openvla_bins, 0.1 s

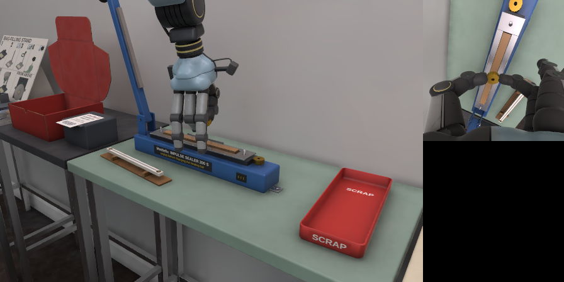R -13 -41 861, 19 85 48, -37 52 -77, 19, tips 0 -23 157, 30 98 175, 0 19 159, -30 94 176. Base. Camera 382, 0 -94 -35

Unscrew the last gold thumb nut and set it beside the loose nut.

142 132 117 125 131 136 7 128 128 128 128 128 128 128 128 128 128 128 128 128 128 128
